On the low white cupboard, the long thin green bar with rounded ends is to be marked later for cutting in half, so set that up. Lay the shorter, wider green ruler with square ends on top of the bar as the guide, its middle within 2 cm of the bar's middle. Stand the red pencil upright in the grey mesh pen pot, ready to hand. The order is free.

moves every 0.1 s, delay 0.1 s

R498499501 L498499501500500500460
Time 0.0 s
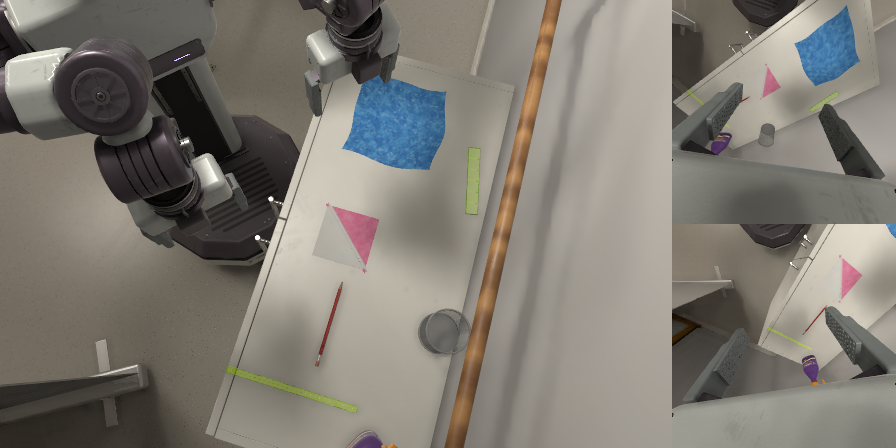C576 R455674294500600500588500547104e394602297 L507670342500600500588500547104e514592406

L500501500499505500460e507505499
L503505500497512500460e516511501
L507510501495518500460e520515505
L511513503495520500460
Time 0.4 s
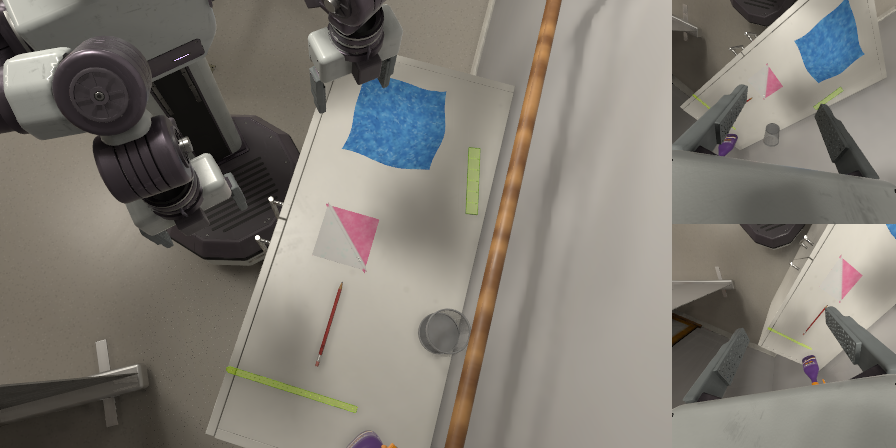C576 R455674294500600500588500547104e394602298 L508672342499600498593501538087e516594407

R499500501 L512515503495521499460
L512516503495521499500
L512516502495520498500
L512516502495520498500
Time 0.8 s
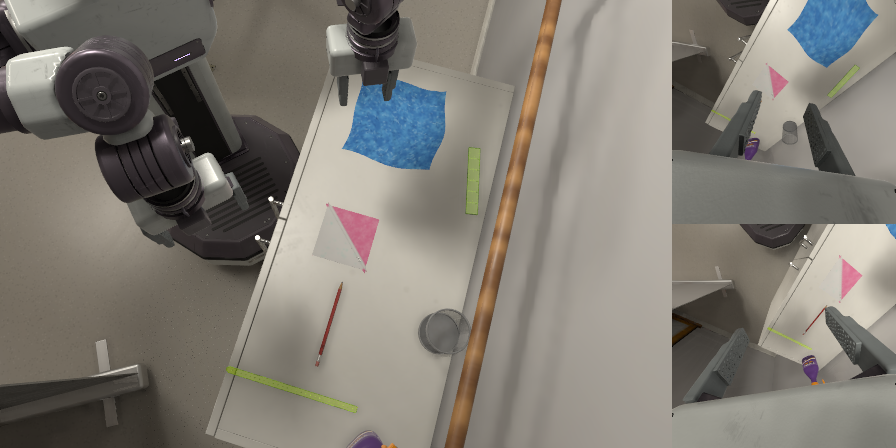C576 R455674294500600500588500547104e394602297 L513678343498600491599503510051e523599411

L512515502494520498500
L513515503494520498500
L513515503494520497500
L513516503495520496500
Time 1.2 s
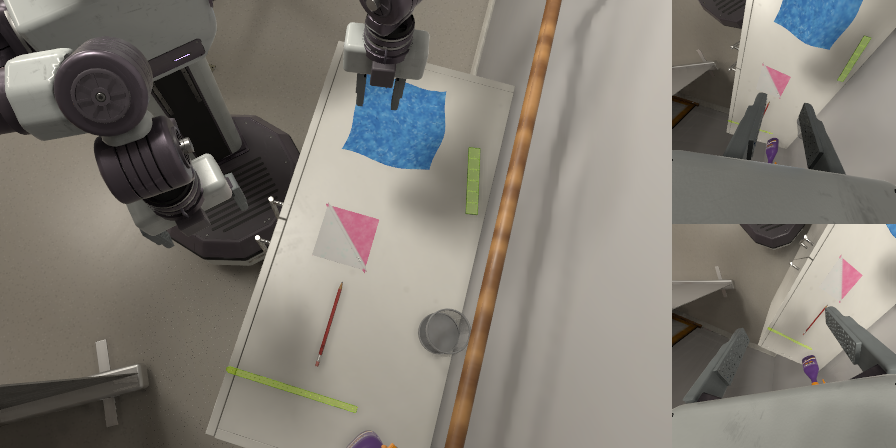C576 R455674294500600500588500547104e394602297 L519684344497599484599500483042e528605416

L512516502495520496500
L512515502495520496500
L512515502494520496500
L513515502494519496500
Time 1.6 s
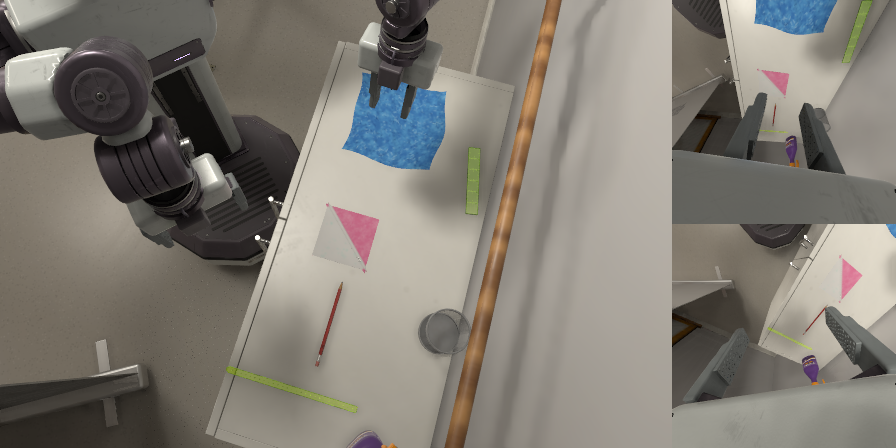C576 R455674294500600500588500547104e394602297 L524691344497598478590493457042e533612421

L513516503494519495500
L513515503494519494500
L512515503495520494500
L512515502495520494500
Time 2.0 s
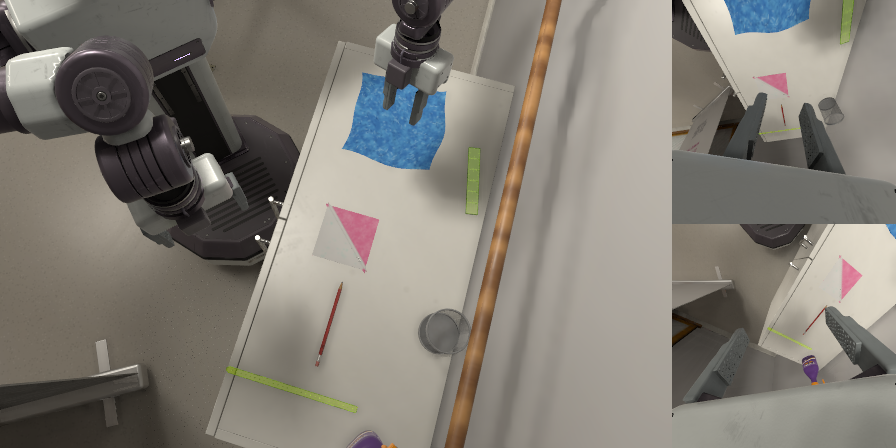C576 R455674294500600500588500547104e394602297 L530697345497596471576483437042e538621426

L512515502494519494500
L513515502494519494500
L513515503494519493500
L513515503494519492500
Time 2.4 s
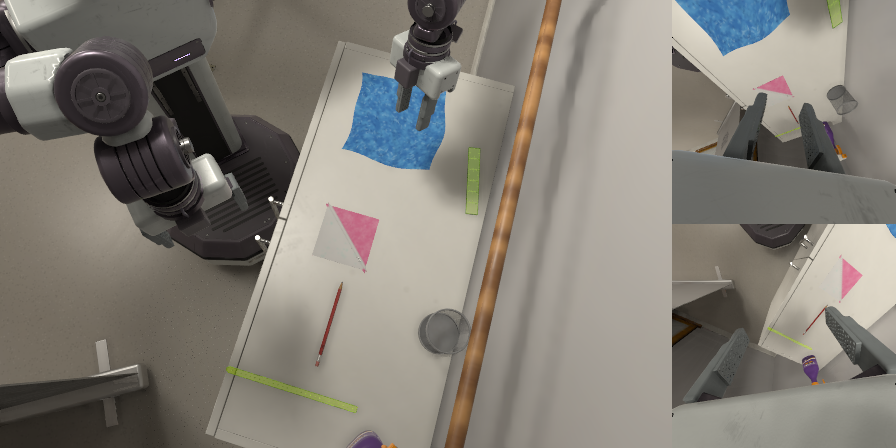C576 R455674294500600500588500547104e394602297 L535703346495593465555473421042e541631431

L512515503494519492500
L512515502494518492500
L512516502494518492500
L513515502494518492500
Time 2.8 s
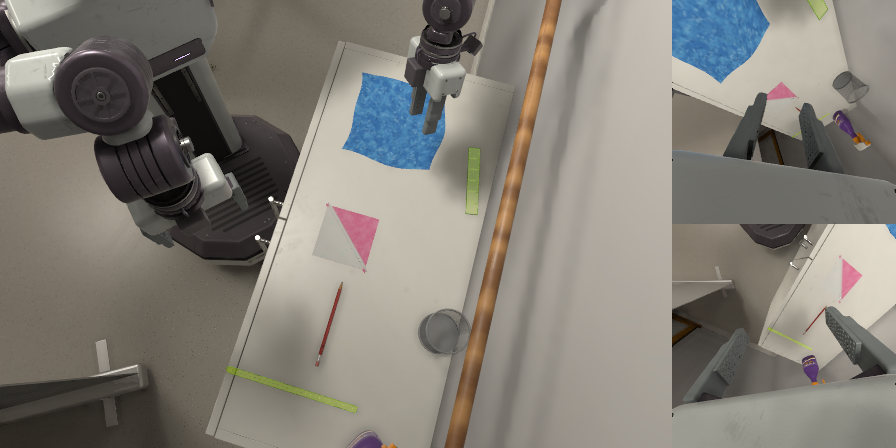C576 R455674294500600500588500547104e394602297 L541710347495591458530462413042e544643436

L513515503494518491500
L513515503494518491500
L512515503494518490500
L512515503494518490500e499542504
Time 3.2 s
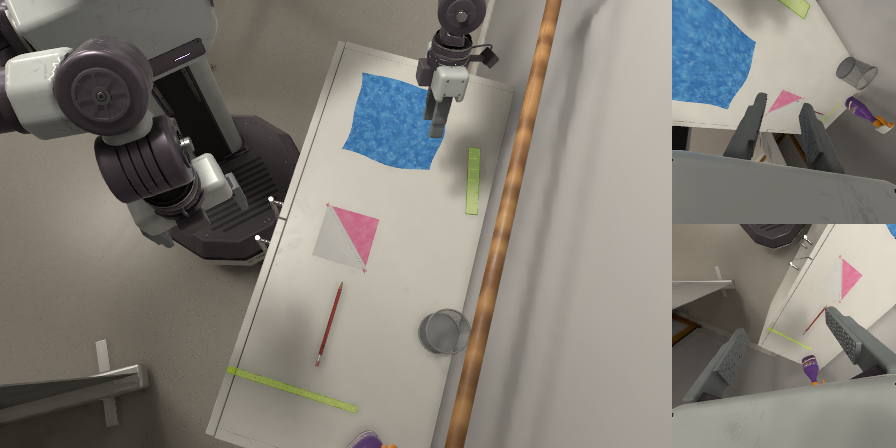C576 R455674294500600500588500547104e394602297 L547717348494587452500451413042e545664440

L512515503494518490500e498534503
L512516504495517490500e495525507
L512514502494517489500e494518509
L512515503494517489500e494514509
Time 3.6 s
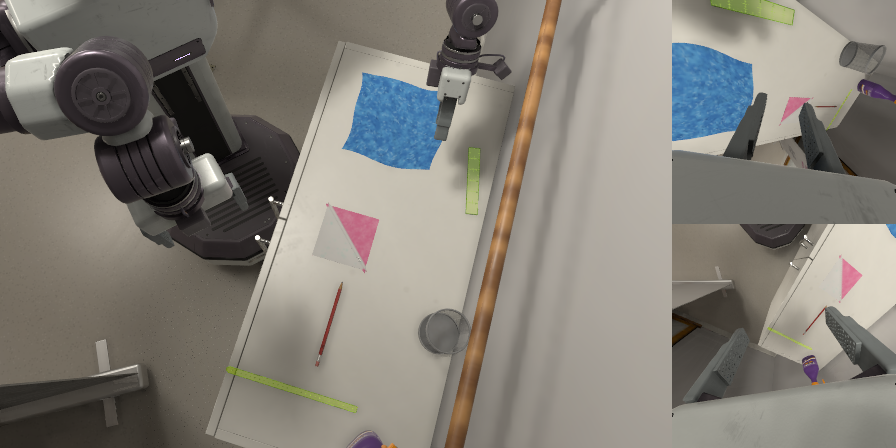C576 R455674294500600500588500547104e394602297 L552723348493584446473447420042e544676443

L513514503494517488500e493510511
L514514503493516488500e494512508
L513514502493516488500e494511508
L513515502493516488500e494514506
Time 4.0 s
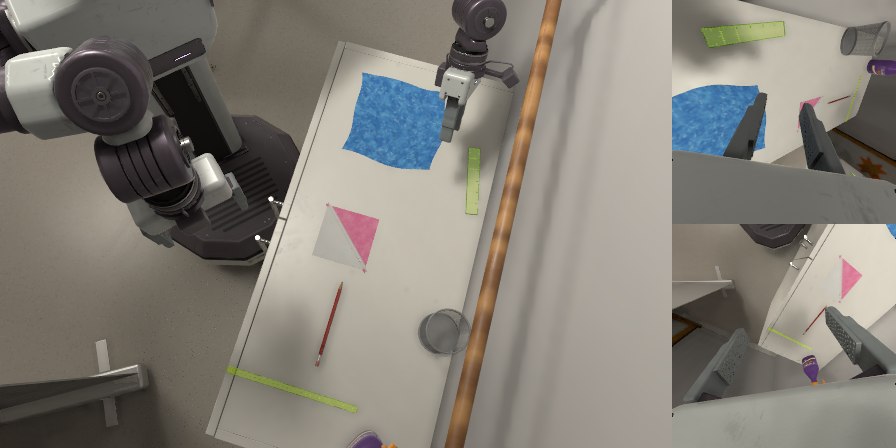C576 R455674294500600500588500547104e394602297 L558729349493580441448446433042e541681446

L512515503494516488500
L513515503494516488500
L512515503493516487500
L513515503493516487500
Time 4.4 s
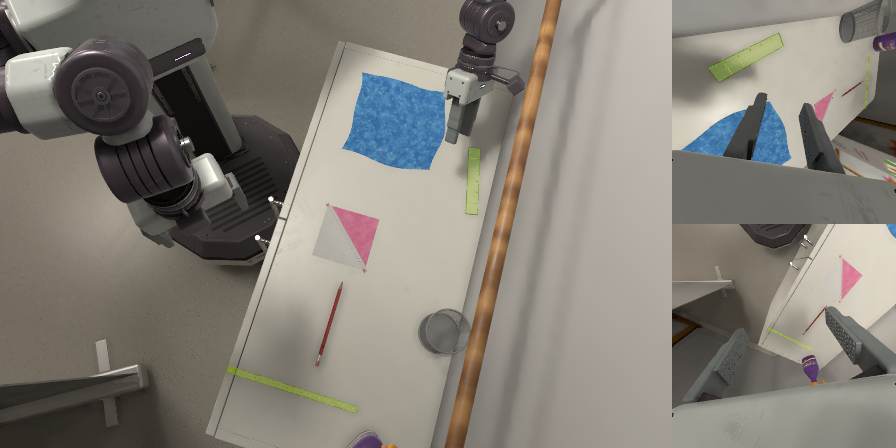C576 R455674294500600500588500547104e394602297 L563735350492577437430451449042e539684448

L513514503493515486500
L513514503493515486500
L512515503493514486500
L512514503494514486500
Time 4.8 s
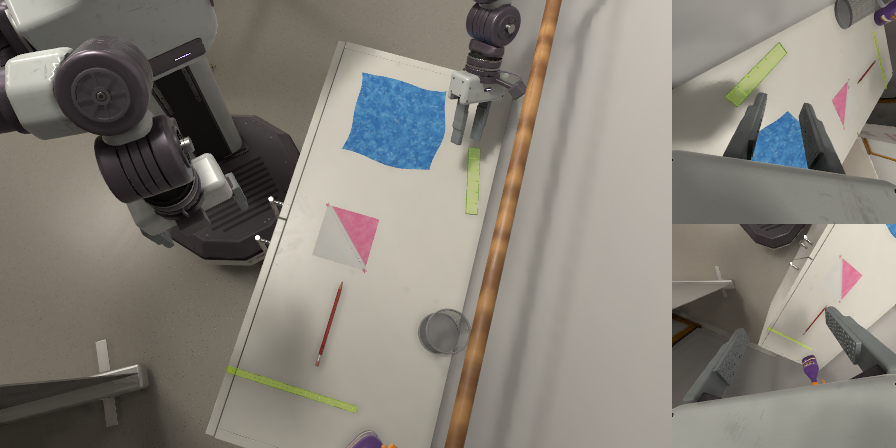C576 R455674294500600500588500547104e394602297 L568741351492572431413461470042e537688449

L512513502494514486500
L512512502493514486500
L511511502493514485500
L509509502493513485500
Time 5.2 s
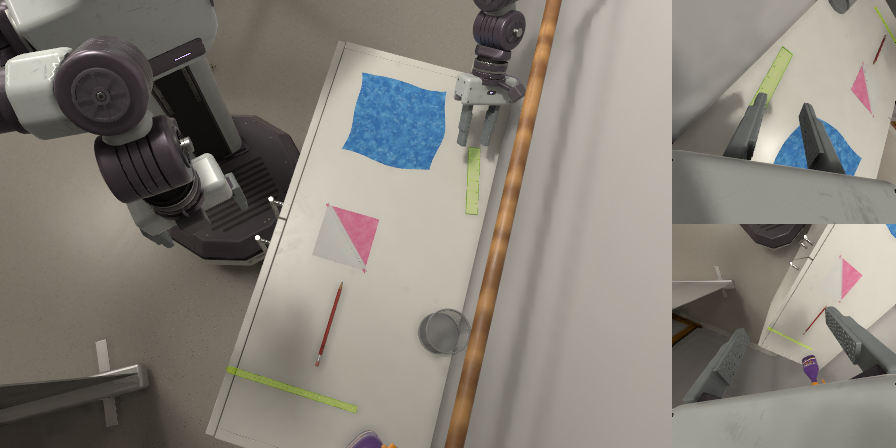C576 R455674294500600500588500547104e394602297 L573746352491567427403476490042e537688449

L506506502493513485500
L504504502493513485500
L502502501495510488500
hold
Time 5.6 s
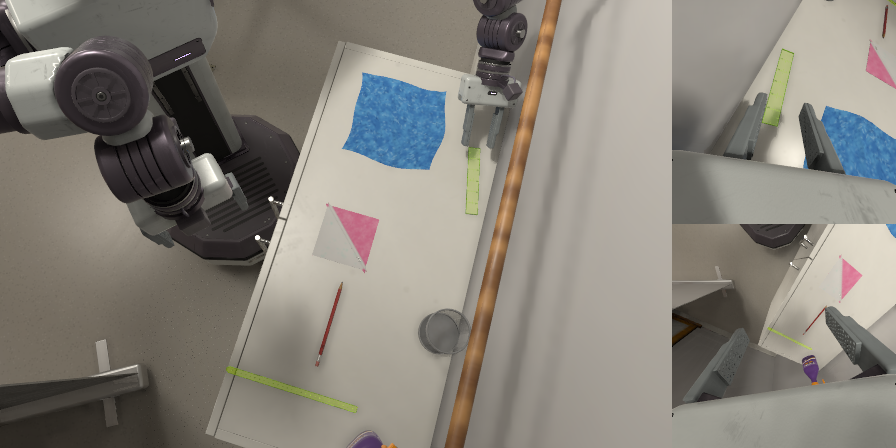C576 R455674294500600500588500547104e394602297 L576749352491562422400496509042e537688449

L498499500499501498500
hold
hold
hold
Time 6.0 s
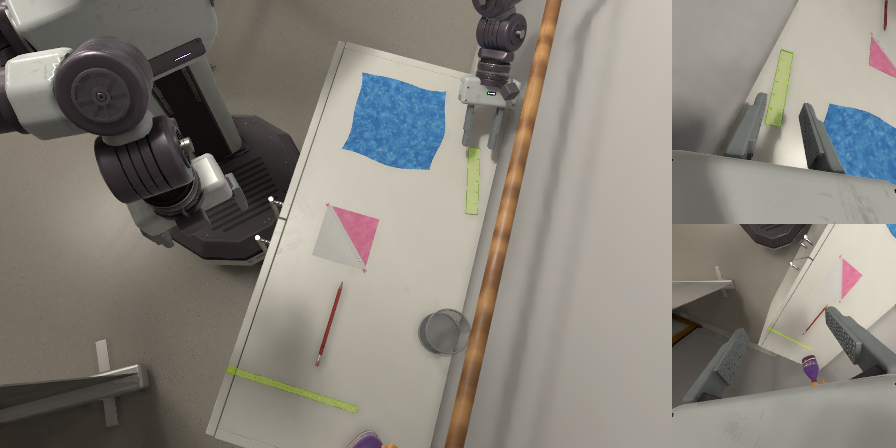C576 R455674294500600500588500547104e394602297 L576750352491562422401500511042e537689449

hold
L497498501
L497497502
hold
L498498501
hold
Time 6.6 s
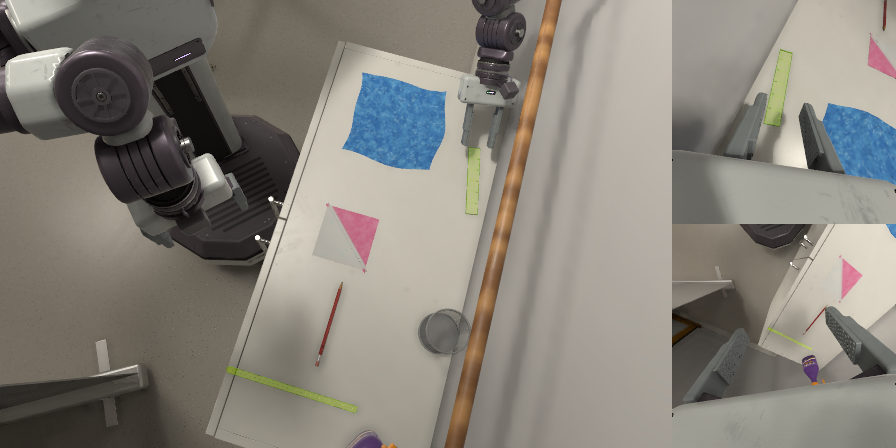C576 R455674294500600500588500547104e394602297 L576749352491562422401500511042e537689450

hold
L500508496
L500518491
L500523488
L499520489
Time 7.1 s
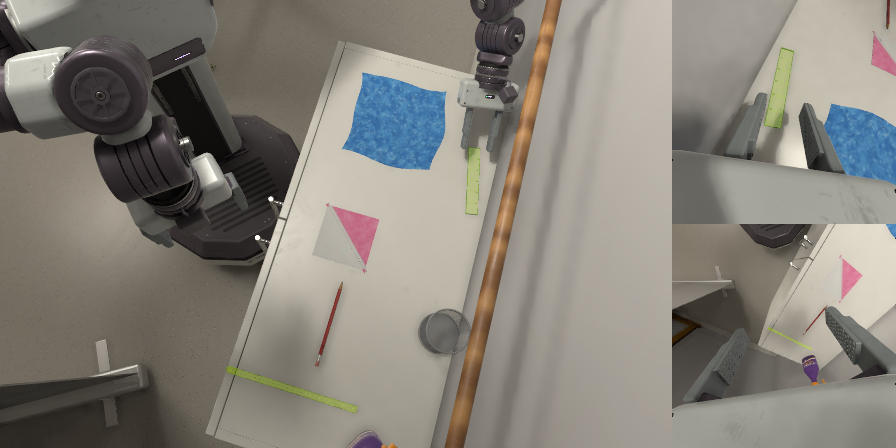C576 R455674294500600500588500547104e394602297 L576753351491562422401500511042e538689448

L498515492
L498511495
L498505498
hold
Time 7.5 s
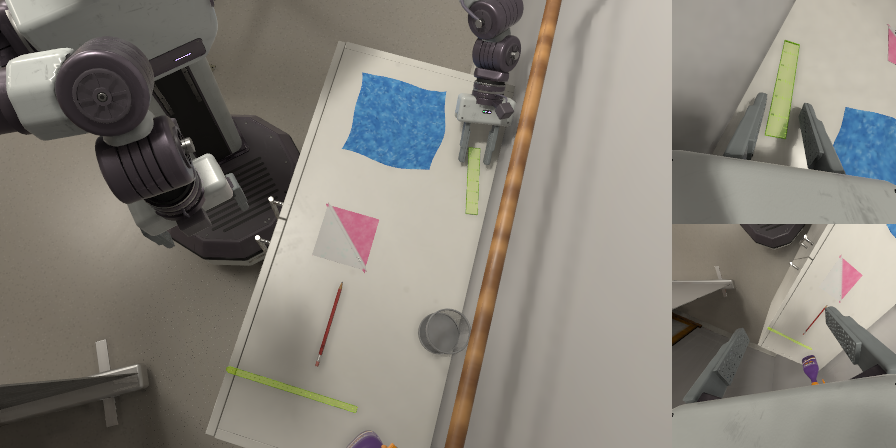C576 R455674294500600500588500547104e394602297 L576760347491562422401500511042e539693444

hold
hold
L498501500500500500490
L498501499500500500490
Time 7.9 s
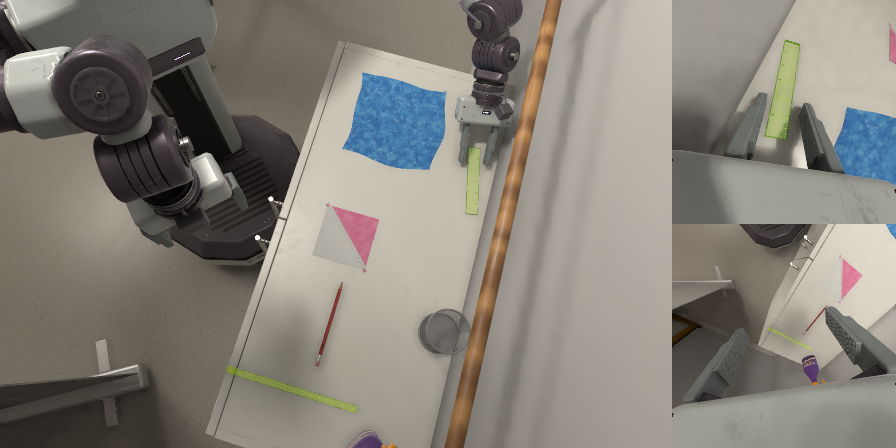C576 R455674294500600500588500547104e394602297 L576760347491561422401500511042e539693444

L498501498500500500473
hold
hold
hold
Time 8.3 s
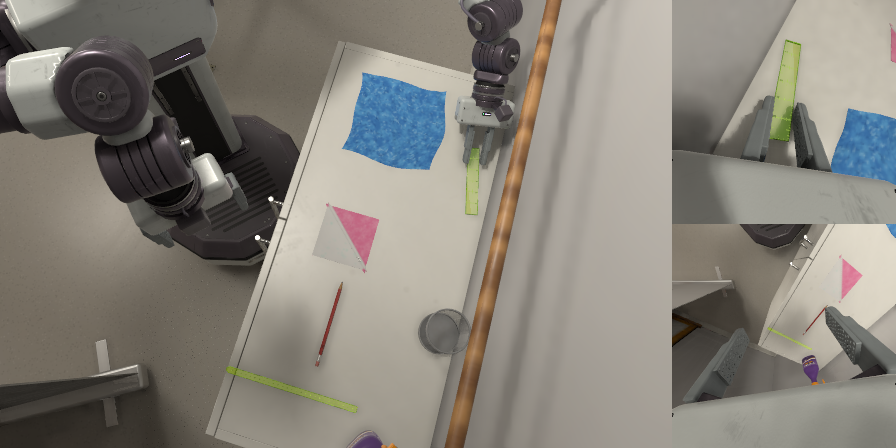C576 R455674294500600500588500547104e394602297 L577760346491561422401500511025e539693443

hold
L493486496
L486474489
L474470476
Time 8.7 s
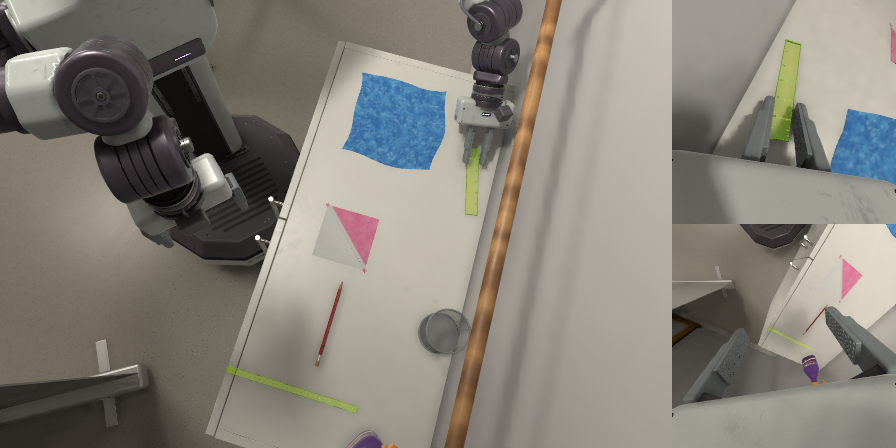C576 R455674294500600500588500547104e394602297 L576759345491561422401500511024e539693443

L463478466
L457486458
L456492457
L456496457
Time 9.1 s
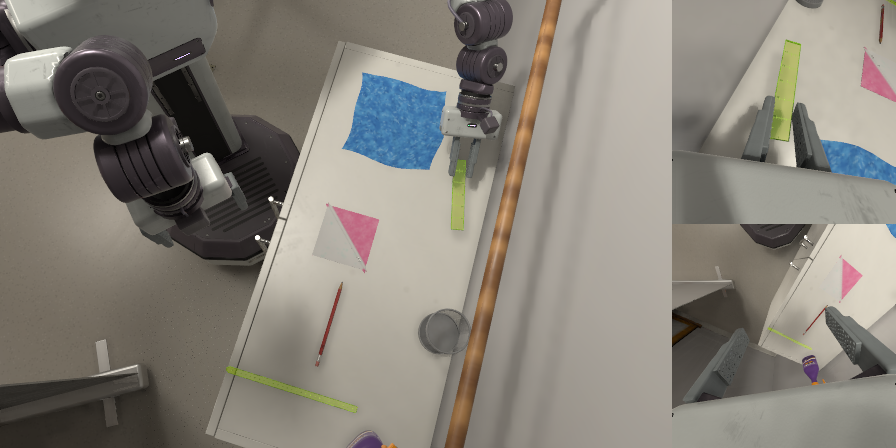C576 R455674294500600500588500547104e394602297 L564751333491562422401500511024e539693443

L455498456500499500500e497534472
L457499456500493501500
L458499456499487501500
L460498457499482502500
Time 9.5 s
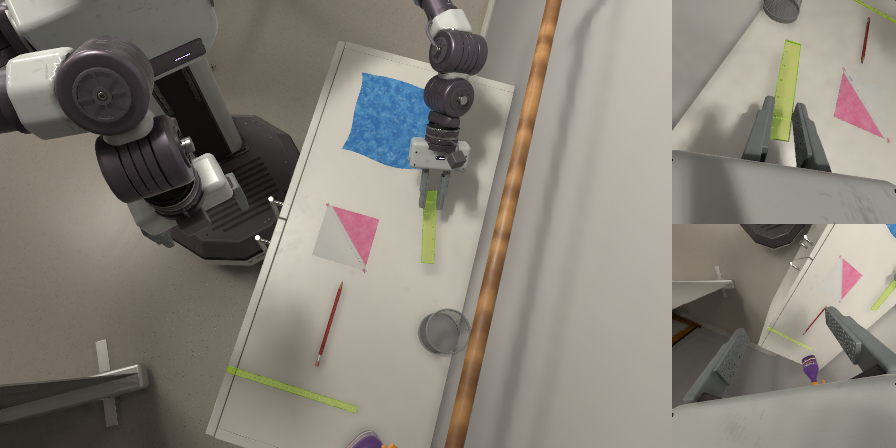C576 R455674294500600500588500547104e394602297 L548750316493562422400499508024e539705432

L459499456498480502500
L460499456498479502500
L461499457499479501500
L461498457499479501500
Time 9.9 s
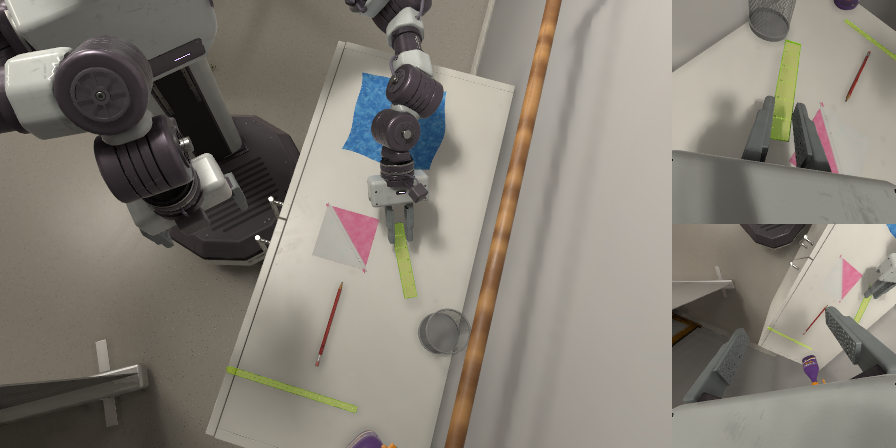C576 R455674294500600500588500547104e394602297 L533750299511560421402496483024e532721416

L462498458499480501500
L463499461499482502500
L466499465499483501500
L468500469499484501500
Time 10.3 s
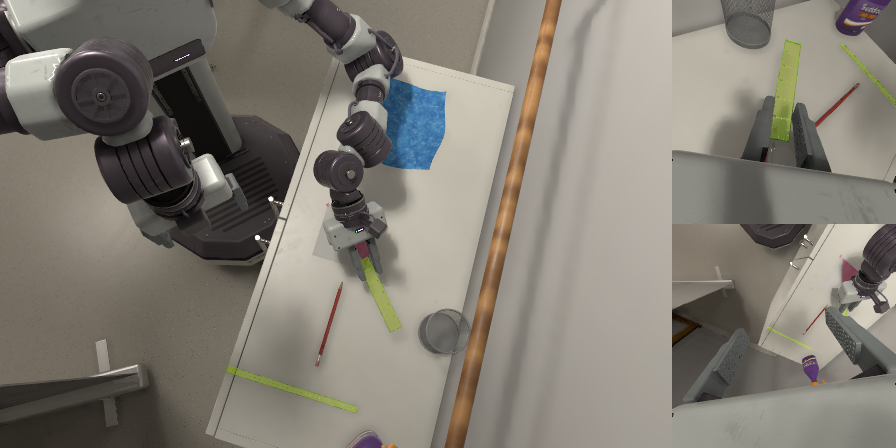C576 R455674294500600500588500547104e394602298 L518750282530560426409494458024e520734393

L469501470500483501500
L469501467500482501500
L463502463500481502500
L460501461499480502500
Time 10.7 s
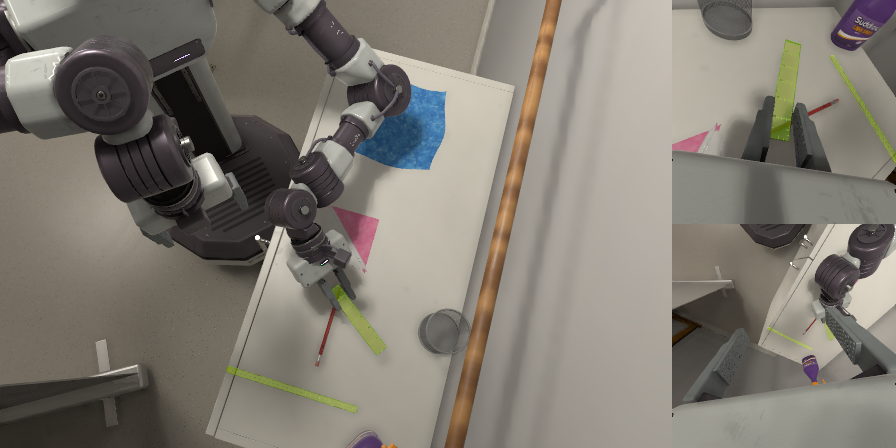C576 R455674294500600500588500547104e394602298 L506750269545560434422491438024e522723369

L458500460499480502500
L458498461499481501500
L461499465499482501500
L466499469499484502500
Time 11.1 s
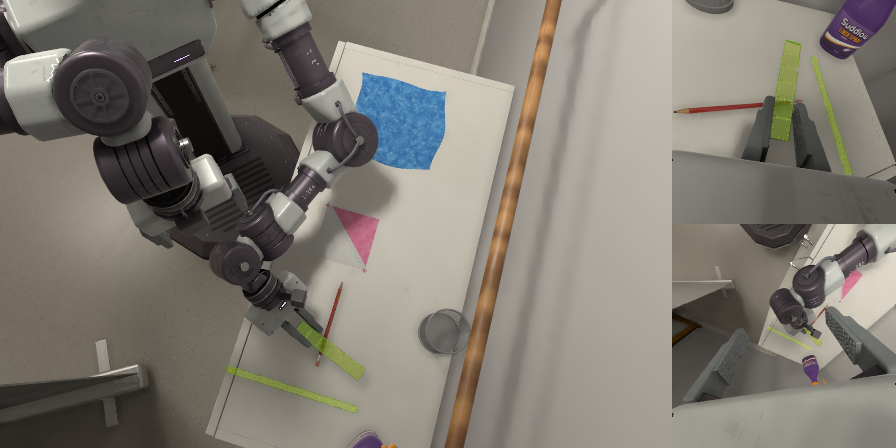C576 R455674294500600500588500547104e394602298 L491751253560561448441489420024e502716343

L477500480499489501500
L488500491500495501500
L497500499
hold
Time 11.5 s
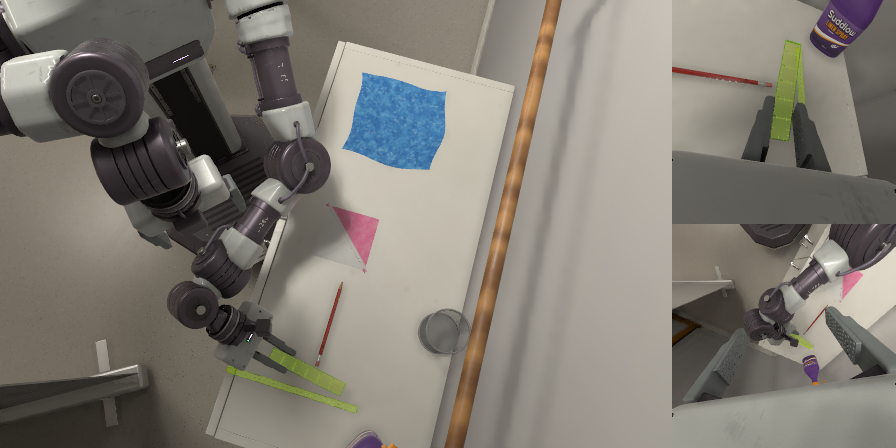C576 R454674294500600500588500547104e394602298 L481751243567561458455488411024e483712331

hold
hold
L500500501
hold
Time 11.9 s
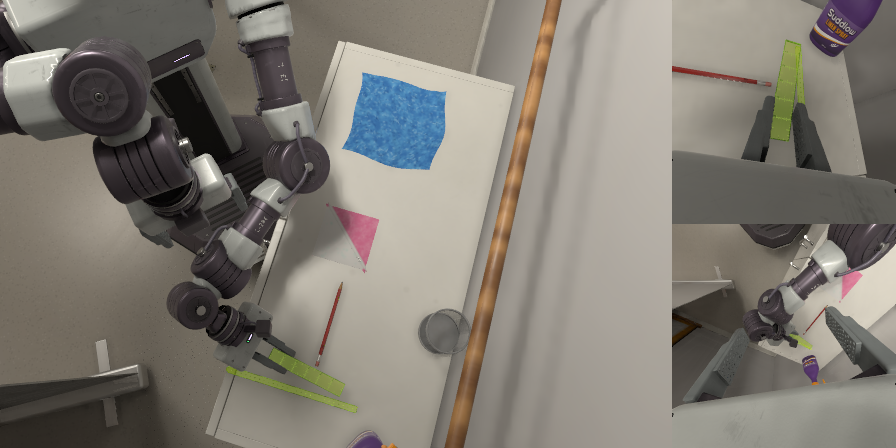C576 R455674294500600500588500547104e394602298 L481751244567561458455488412024e483712332

hold
L502500502
hold
hold
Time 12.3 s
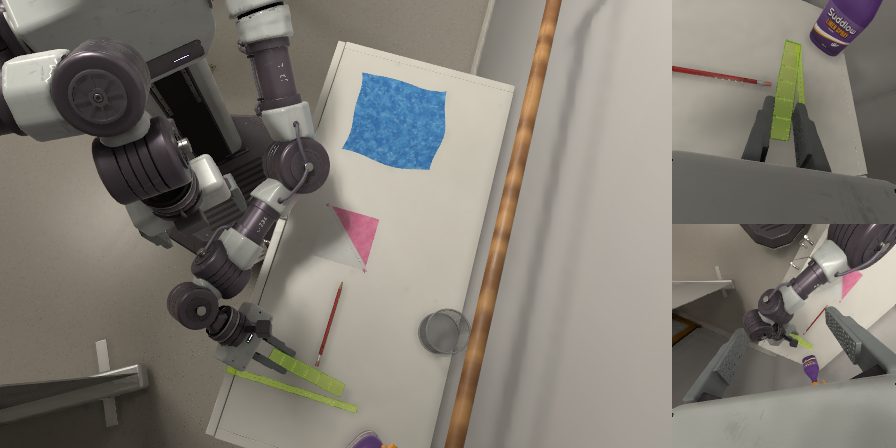C576 R455674294500600500588500547104e394602298 L481751244567561458455488412024e484712332

L500499501
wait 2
L493501494500499500500
L486503487
L480506483500498500500
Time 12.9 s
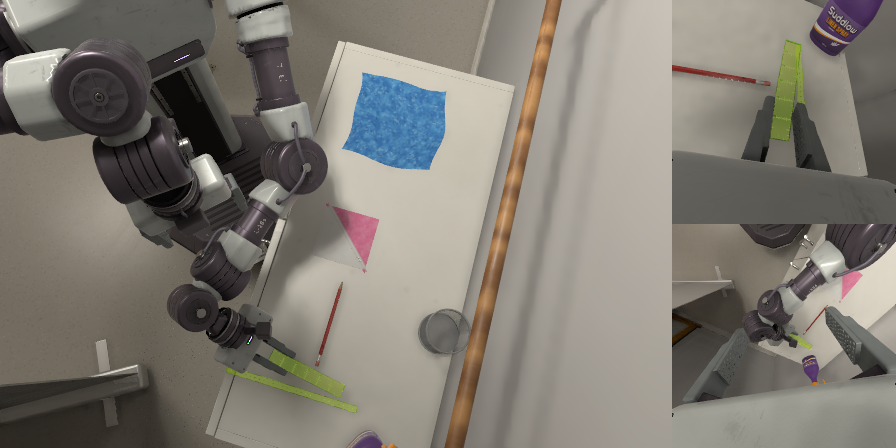C576 R455674294500600500588500547104e394602298 L479752241567561458456488411024e479711330

L480508484
L485511488499499500500
L491513493
L496513498
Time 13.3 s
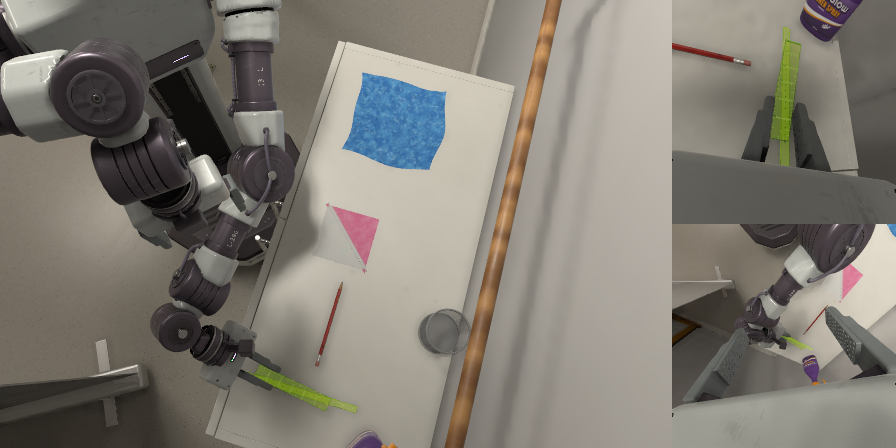C576 R454674294500600500588500547104e394602298 L474756236568561460458488410024e469708327

L498510501
hold
hold
hold
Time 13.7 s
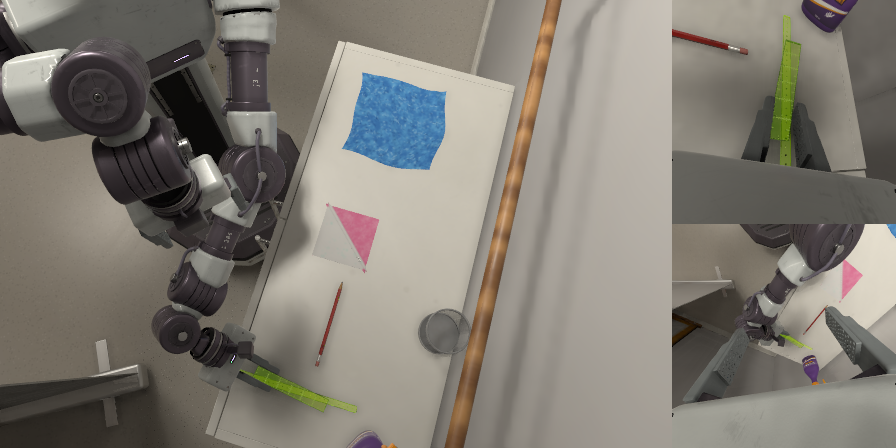C576 R455674294500600500588500547104e394602298 L473759235568561459457488410024e465708327

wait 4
L501498502
hold
hold
hold
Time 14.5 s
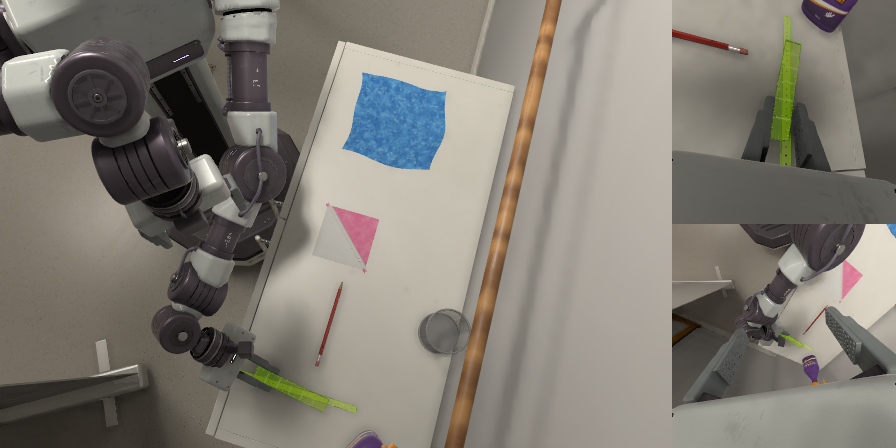C576 R455674294500600500588500547104e394602298 L473759235568561459457488410024e465708327

L500499502500500500514
L500499502500500500512
hold
hold
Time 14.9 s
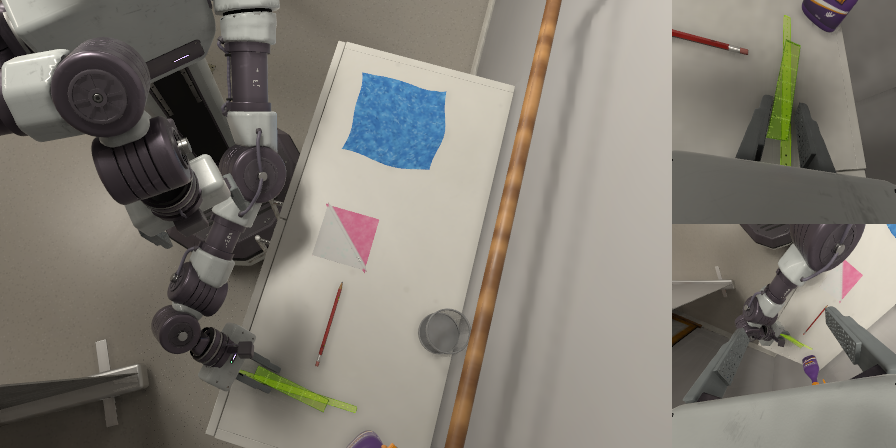C576 R455674294500600500588500547104e394602298 L473759235568561459457488410034e465708327

hold
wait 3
L502491503499496502500
L503485504498492505500
L505483506498487508500
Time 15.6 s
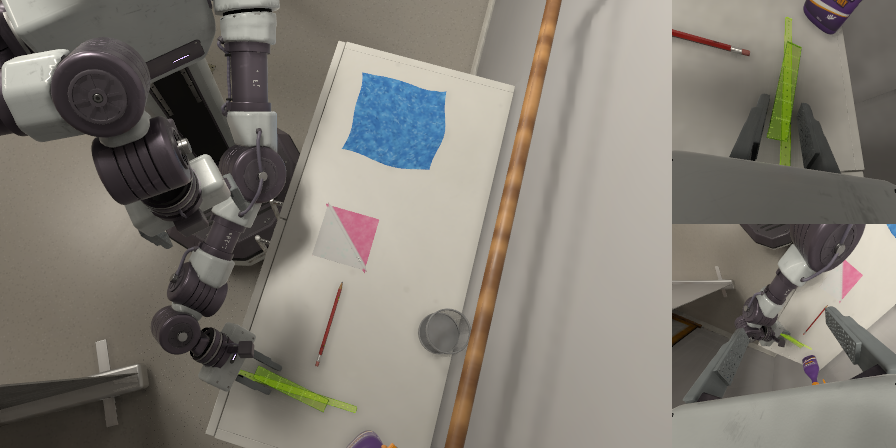C576 R455674294500600500588500547104e394602298 L473758236568562461460487409036e465708327

L507488509498484510490
L509491510497482510500
L509493511497482510500
L511494511497482510500e499488495
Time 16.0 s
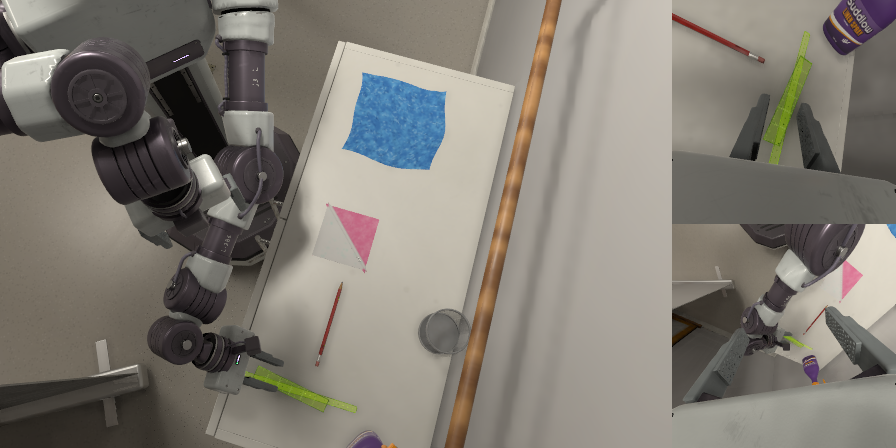C576 R455674294500600500588500547104e394602298 L476753238567569473482480404036e463705325

L511494512497482511500e502489495
L511495512497482511500e502490496
L511497512497482511500e500492496
L511498512497482510500e500492495
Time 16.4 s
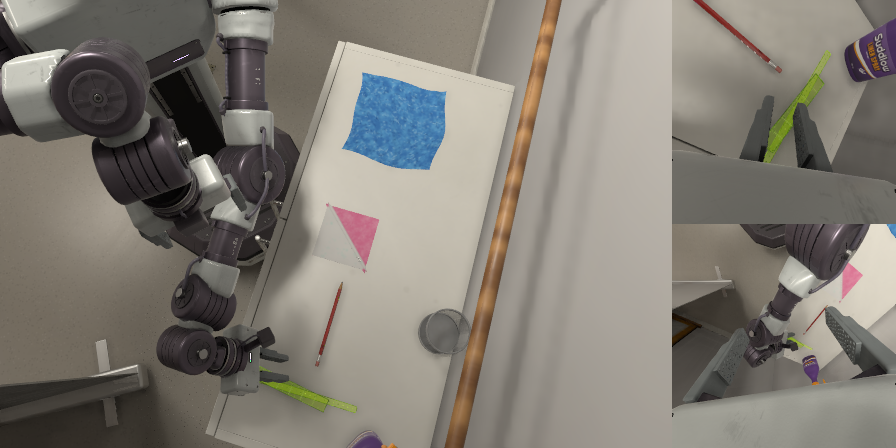C576 R455674294500600500588500547104e394602297 L480752242561578486509475404026e464702324

L511498512497482510500e501492496
L510497511497482510500e503491496
L510498511497482510500e504491496
L510499512497482510500e505493497
